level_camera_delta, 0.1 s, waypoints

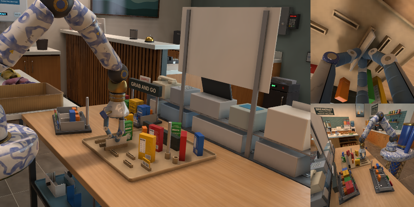R -127 445 1152, -1 100 0, -58 -1 82, 0, tips 0 -10 145, 4 4 145, -6 4 144. Base. Camera 491, 1 25 97, 100 -5 0

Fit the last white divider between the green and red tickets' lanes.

R500500500500500500526t500524484i473483474m526484476 B501500500
